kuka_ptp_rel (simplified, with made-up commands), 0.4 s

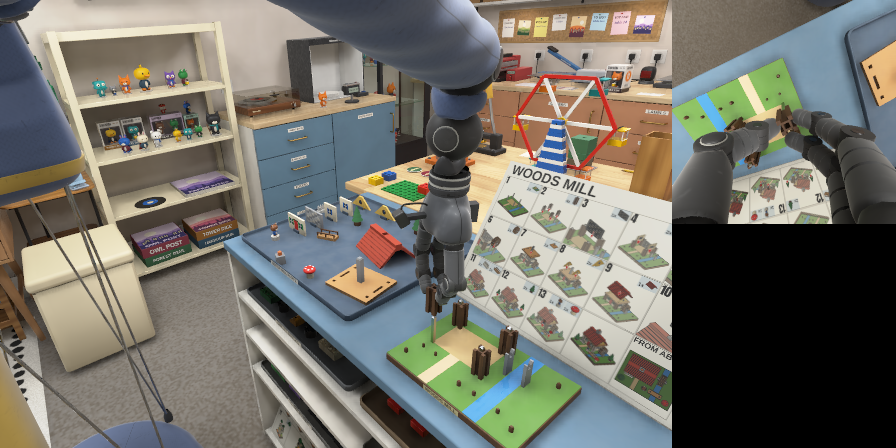R joints 86 93 -104 106 -71 -3 50, 486 -729 133, 0 5 -100, 60 80 4, 9, tips 0 -16 176, 15 18 178, -15 12 176. Torso joints 842. Camera -47 -1036 544, 63 64 -43, 69 -72 -7

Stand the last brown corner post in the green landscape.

PTP_REL {A1 -0.35, A2 -0.31, A3 -0.18, A4 -0.83, A5 0.37, A6 0.94, A7 0.74}
GRIP(0.0)
